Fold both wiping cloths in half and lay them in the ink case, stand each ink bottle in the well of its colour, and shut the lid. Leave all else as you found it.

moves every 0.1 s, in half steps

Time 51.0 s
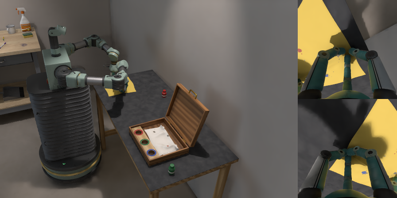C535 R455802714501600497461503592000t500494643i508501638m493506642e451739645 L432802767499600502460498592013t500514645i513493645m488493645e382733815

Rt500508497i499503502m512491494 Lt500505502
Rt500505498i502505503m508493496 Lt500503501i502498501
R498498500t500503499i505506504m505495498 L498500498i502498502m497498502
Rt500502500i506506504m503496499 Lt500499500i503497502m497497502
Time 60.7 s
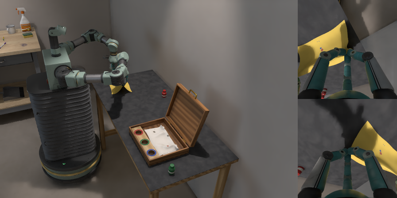C535 R456781712500600500462500592000t500495645i508504644m492506645e451726641 L432781770500600500462500593001t500507645i509493645m494497644e379720817

R468404488 L468404486
R449416481 L447416478
R430430471 L430430471
R419444465 L419444467
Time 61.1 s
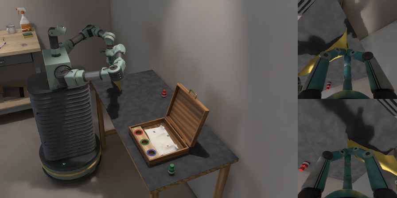C535 R448765709500600500462500592000t500496645i508503644m492506645e449717639 L424765767500600500462500593001t500507645i509493645m494497644e375710817

R411454462498500500500 L411454464
R411460462 L409460461e479474506
R415464464 L415464464
R424468468 L422468468
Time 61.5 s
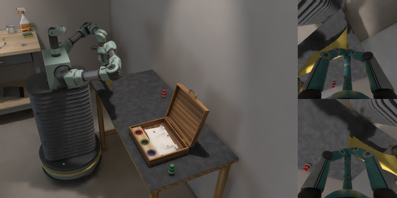C535 R433758702500600500462500592000t500496644i508503644m492506645e447713635 L409758760501600500462500593001t500507645i509493645m494497644e370706819

R439476475 L439476475
R456482482 L456482482
R475490490 L475490490
R487494496
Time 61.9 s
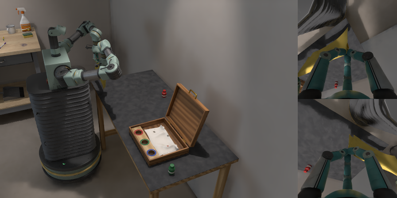C535 R424755699500600499462501592000t500496644i508503644m492505645e447711635 L400755757500600500462500593001t500507645i509493645m494497644e369704819

hold
hold
R498498500
hold
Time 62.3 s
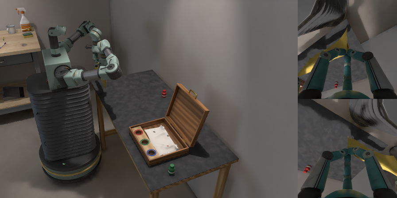C535 R424755698500600499462501592000t500496644i508503644m492505645e447711635 L400755756500600500462500593001t500507645i509493645m494497644e369704819

hold
hold
hold
hold
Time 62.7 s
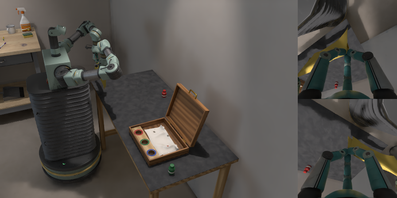C535 R424755698500600499462501592000t500496644i508503644m492505645e447711635 L400755756500600500462500593001t500507645i509493645m494497644e369704819

hold
hold
hold
hold
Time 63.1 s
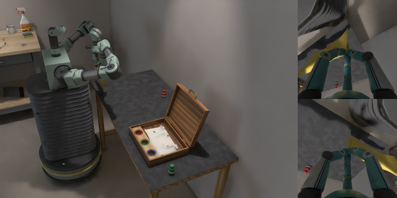C535 R424755698500600499462501592000t500496644i508503644m492505645e447711635 L400755756500600500462500593001t500507645i509493645m494497644e369704819

hold
hold
hold
hold
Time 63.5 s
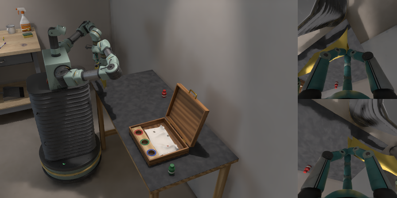C535 R424755698500600499462501592000t500496644i508503644m492505645e447711635 L400755756500600500462500593001t500507645i509493645m494497644e369704819

hold
hold
hold
hold
hold
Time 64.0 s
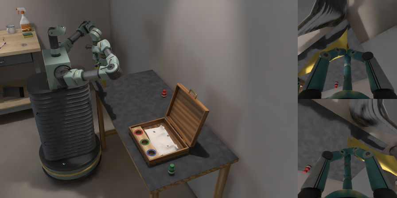C535 R424755698500600499462501592000t500496644i508503644m492505645e447711635 L400755756500600500462500593001t500507645i509493645m494497644e369704819

hold
hold
hold
hold
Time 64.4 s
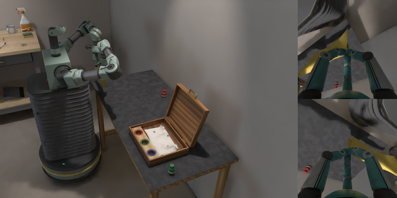C535 R424755698500600499462501592000t500496644i508503644m492505645e447711635 L400755756500600500462500593001t500507645i509493645m494497644e369704819

hold
hold
hold
hold
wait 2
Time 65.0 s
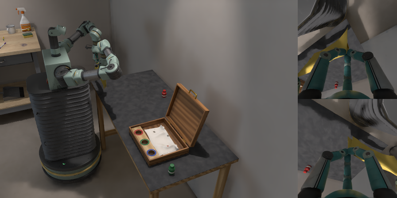C535 R424755698500600499462501592000t500496644i508503644m492505645e447711635 L400755756500600500462500593001t500507645i509493645m494497644e369704819

hold
hold
hold
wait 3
B500499500
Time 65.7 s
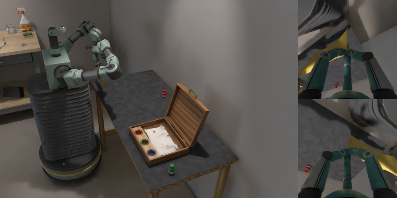C535 R424755698500600499462501592000t500496644i508503644m492505645e447711635 L400755756500600500462500593001t500507645i509493645m494497644e369704819

B500496500
B500490500
B499484500
B499478500
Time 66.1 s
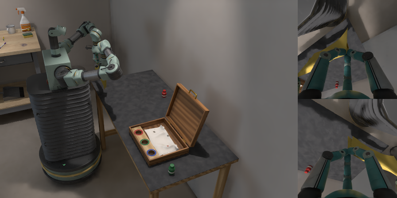C535 R425755696500600499462501592000t500496644i508503644m492505645e448711631 L401755754500600500462500593001t500507645i509493645m494497644e371704815

B499472500
L499496496 B499466501
B498461501
B498456500
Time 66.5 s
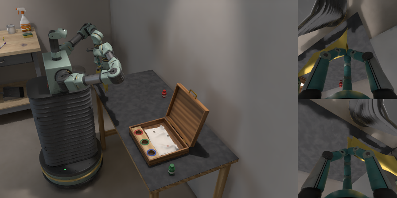C535 R430755682500600499462501592000t500496644i508503644m492505645e453711618 L406755740500600500462500593001t500507645i509493645m494497644e375704802

B498452500
B498447501
B498443501
B498439500
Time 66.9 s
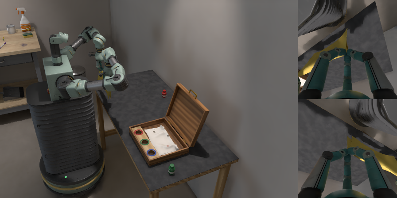C535 R438755661500600499461501592000t500496644i508503644m492505645e461711597 L414755719500600500462500592001t500507645i509493645m494497644e383704781

B498437500
B498434501
B497431501
B497430500
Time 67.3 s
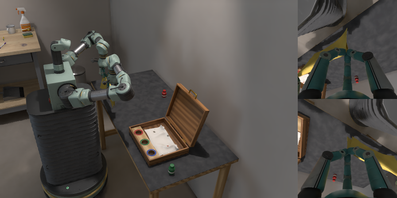C535 R448755634500600499461501592000t500496644i508503644m492505645e472711571 L424755692500600500462500592001t500507645i509493645m494497644e393704754

B497429500
B497428501
B497427501
B498428501
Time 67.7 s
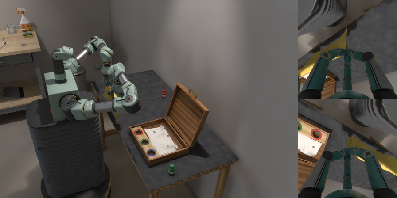C535 R459755605500600499461501592000t500496644i508503644m492505645e483711541 L435755663500600500462500592001t500507645i509493645m494497644e404704725

B498429501
B497430500
B497431500
B498434501
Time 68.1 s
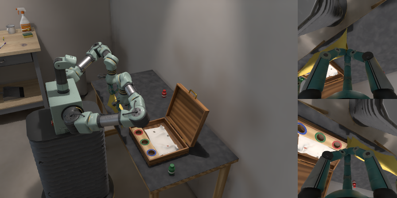C535 R470755576500600499461500592000t500496644i508503644m492505645e494711513 L446755634500600500461500592001t500507645i509493645m494497644e415704696

B498437501
B498440500
B498443500
B498448501
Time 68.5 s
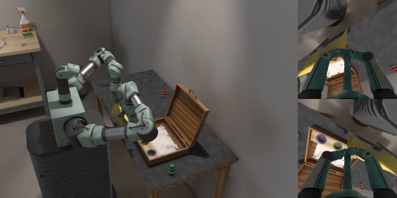C535 R480755552500600499461500592000t500496644i508503644m492505645e504711488 L456755609500600500461500592001t500507645i509493645m494497644e424704672

B498452501
B498457500
B498462500
B498467500
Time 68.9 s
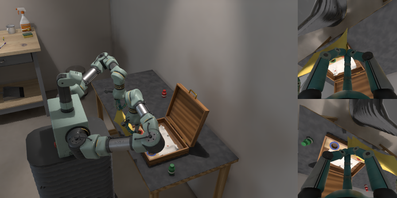C535 R487755534500600500461500592000t500496644i508503644m492505645e511711471 L462755591500600500461500592001t500507645i509493645m494497644e430704654

B499472500
B500478500
B500484501
B499491501
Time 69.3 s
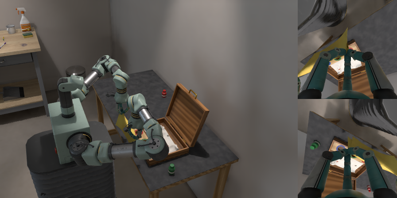C535 R491755524500600500461500592000t500496644i508503644m492505645e514711462 L466755582500600500461500592001t500507645i509493645m494497644e434704644

B500496500
hold
hold
hold
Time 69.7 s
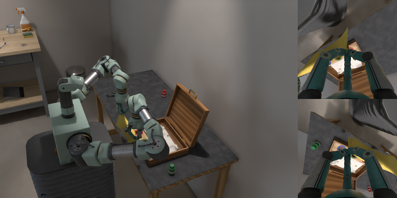C535 R491755524500600499461501592000t500496644i508503644m492505645e515711461 L466755582500600500461500592001t500507645i509493645m494497644e434704643

hold
hold
hold
hold
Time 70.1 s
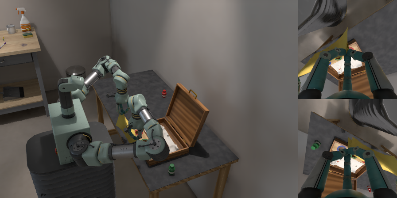C535 R491755524500600499461500592000t500496644i508503644m492505645e515711461 L466755581500600500461500592001t500507645i509493645m494497644e435704643

hold
hold
hold
hold
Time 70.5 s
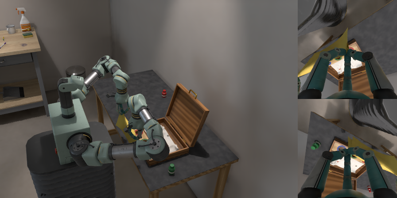C535 R491755524500600499461501592000t500496644i508503644m492505645e515711461 L466755582500600500461500592001t500507645i509493645m494497644e435704643

hold
hold
hold
hold
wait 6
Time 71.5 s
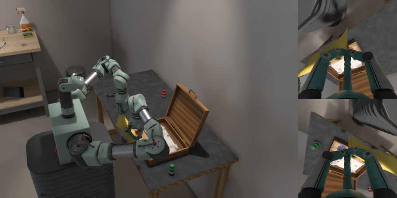C535 R491755524500600499461501592000t500496644i508503644m492505645e515711461 L466755582500600500461500592001t500507645i509493645m494497644e435704643

hold
hold
hold
hold
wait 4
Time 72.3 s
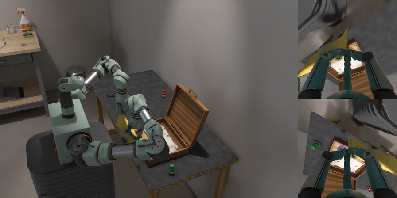C535 R491755524500600499461501592000t500496644i508503644m492505645e515711461 L466755582500600500461500592001t500507645i509493645m494497644e435704643

hold
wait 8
R500516498 L501516496
R505536495 L503536494
R509564494 L508564491500498500500
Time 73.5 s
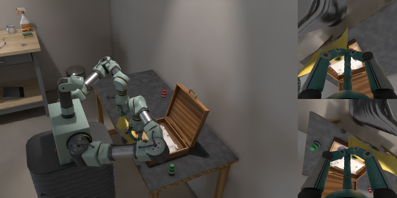C535 R492759523500600499461501592000t500496644i508503644m492505645e515713460 L467759581500600500461500592001t500507645i509493645m494497644e436705643

R518580493502498500500 L516580491
R534580502 L533582498500498500500
R555570512 L553570509
R573548525 L571548525
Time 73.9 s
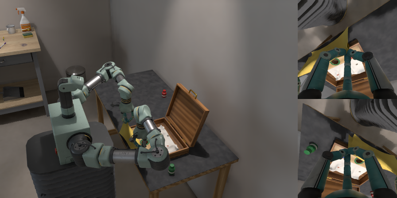C535 R499773524499600500460500592000t500496644i508503644m492504645e517723458 L474773581500600500460500592001t500507645i509493645m494497644e440714643

R583530533500500498500 L583530535
R590518540 L590518540
R590514540 L592514541
R590514540 L591514539
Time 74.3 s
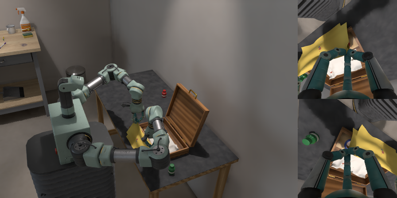C535 R515777531499600500460500592000t500496644i508503644m492504645e517724461 L490777588499600500460500592001t500507645i509493645m494497644e443717642

R588514540 L589516538
R584516541 L587516534
R582516543 L586516532
R577516544 L582516529
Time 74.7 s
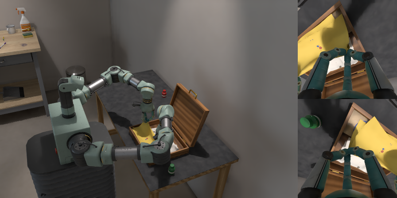C535 R530780539499600500460500592000t500496644i508503644m492504645e518725469 L506780595499600500460500592001t500507645i509493645m494497644e448719637

R573516544 L581516527
R570518543 L577518524
R564522540 L573522521
R554530536 L566530516
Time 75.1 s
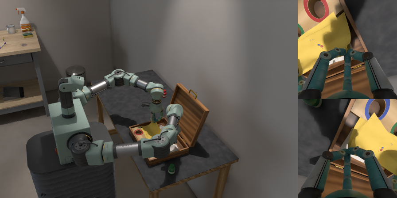C535 R543784547499600500460500592000t500496644i508503644m492504645e518726479 L520784599499600500460500592001t500507645i509493645m494497644e455721630

R545536532 L557536512
R534542528 L544542506
R524544523 L532544504
R517538519 L524540500
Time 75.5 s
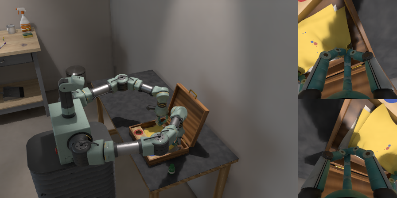C535 R549792552499600500460500592000t500496644i508503644m492504645e518731488 L528792600499600500460500592001t500507645i509493645m494497644e461726624

R512532514 L518532499
R506518509 L510518500
hold
hold
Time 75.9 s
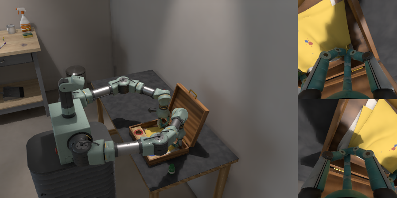C535 R551795553500600500460500592000t500496644i508503644m492504645e518734491 L530795600500600500460500592000t500507645i509493645m494497644e463729621

hold
R496494499t500499500i499501501m501500500 L496494499t500498498i498503499m499499501
R498492500t500480503i512508503m488507502 L496492499t500517501i510496501m486491503
R498490500t500474501i522514502m479513501 L496490499t500525500i520490501m475485503
R498490500t500475501m480512501 L498490500t500527501i521489501m476486502
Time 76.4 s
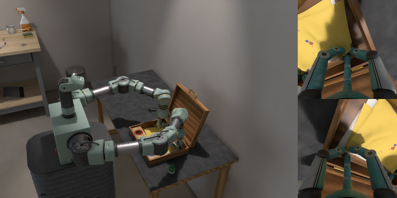C535 R551795553500600500460500592023t500480646i517510646m483510646e518733491 L530795600500600500460500592023t500520646i517490646m483490646e463729621

R496490499t500488500i511507500m489506500 L498490500t500512501i512493501m488493501
R496486497t500497501i503502500m497502500 L496486497t500502501i503498501m498499500
R494474497i499500500 L494474497i499500500
R491456496i499499500m501500500 L491456496t500498500i498501500m502501500
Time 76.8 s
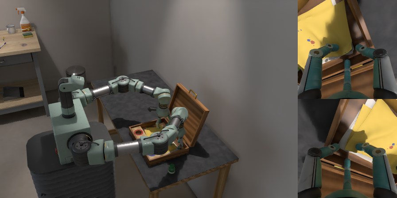C535 R551793553500600500460500592047t500469647i528516647m472516646e518732490 L530793600500600500460500592048t500532647i528484647m472484647e462728621

R487438494 L484440497
R483428491 L476428498
R474426485500498500500 L459426505
R465432480500496500500 L436430515
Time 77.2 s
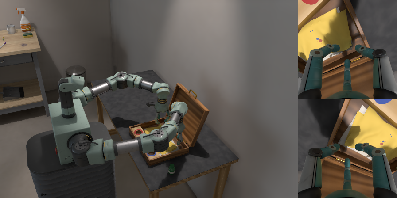C535 R548782552500600500459500591046t500469647i527515646m473516646e517725488 L527781600500600500460500592046t500531647i527485647m473484647e460720624

R456444472500496500500 L412442527500502500500
R451454469500494500500 L392452534
R447462466500494500500 L383460540500504500500
R446464464500494502500 L381462540
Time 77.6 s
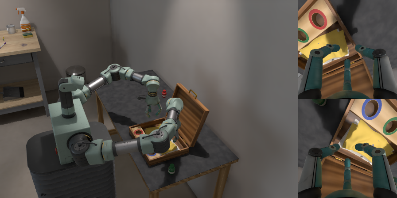C535 R541773547501600501456500590046t500469647i527515646m473516646e517719480 L510772606501600500461500592046t500531647i527485647m473484647e446714638

R444466464500494502500 L381462542500504502500
R446466464500494502500 L381462540
R446466464500494500500 L379462539500504502500
R446466462498494500500 L379464539
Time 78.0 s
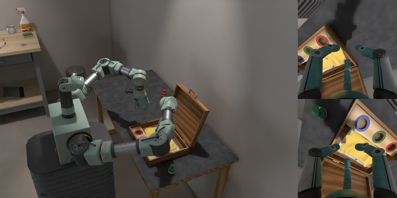C535 R531767541500600500453500588046t500469647i527515646m473516646e517716472 L489766613501600500463500593046t500531647i527485647m473484647e429710650

R446466462498492500500 L381464540500504502500
R446466462 L381462540
R446466464500494502500 L381462540500504502500
R446466464500494502500 L381462540
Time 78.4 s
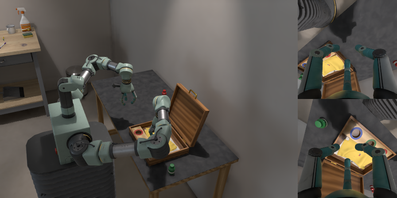C535 R522761534501600500450500586046t500469647i527515646m473516646e516713465 L468760620501600500465500594046t500531647i527485647m473484647e409709658

R448468462500492500500 L383464538500504500500
R448468462500494500500 L386464536
R453470467500494500500 L399468533500504502500
R460474473500496502500 L412472529
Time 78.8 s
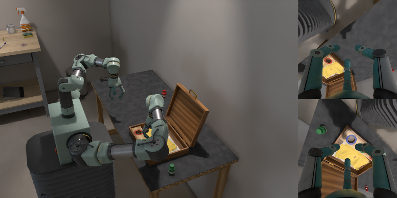C535 R513756528501600500446500584046t500469647i527515646m473516646e514710459 L448754627502600500467501594046t500531647i527485647m473484647e388710662

R469480478500496502500 L433478523
R478486484 L453484514
R488492490 L475490506
hold
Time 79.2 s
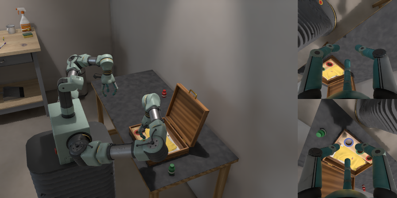C535 R509754525500600500445500583046t500469647i527515646m473516646e513709457 L438751630501600499467501595046t500531647i527485647m473484647e379712662

L496496499
hold
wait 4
L501496496
hold
